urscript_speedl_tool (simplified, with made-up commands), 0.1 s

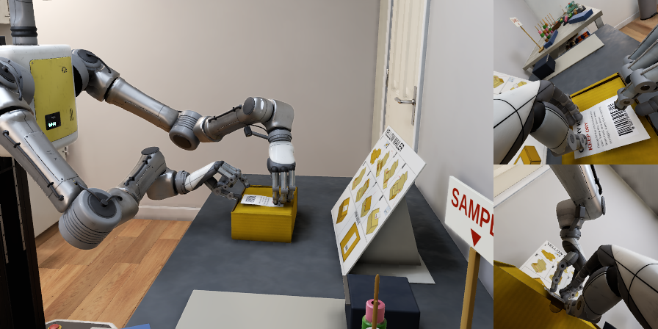R -17 411 1274, 85 50 -17, 49 -87 -9, 12, tips 15 30 134, 17 71 135, 7 47 80, -11 44 71. L 81 424 1255, 1 100 0, -10 0 100, 24, tips 16 -32 134, 24 -72 136, 6 -72 135, -11 -72 131. Base. Camera 1275, 0 26 97, 100 1 0

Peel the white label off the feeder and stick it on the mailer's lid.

right: speedl(in_tool([-0.047, -0.008, -0.081, 0.00, 0.00, 0.00]), a=5)
right: rq_move(211)
right: set_thumb([-0.001, -0.014, 0.001])
right: set_index([0.000, 0.000, 0.000])
right: set_middle([0.000, 0.000, 0.000])
right: set_ring([0.000, 0.000, 0.000])
left: speedl(in_tool([-0.020, -0.011, -0.040, 0.00, 0.00, 0.00]), a=5)
left: rq_move(180)
left: set_thumb([0.000, 0.012, 0.002])
left: set_index([0.000, 0.000, 0.000])
left: set_middle([0.000, 0.000, 0.000])
left: set_ring([0.000, 0.000, 0.000])
set_base([0.000, 0.000, 0.00])
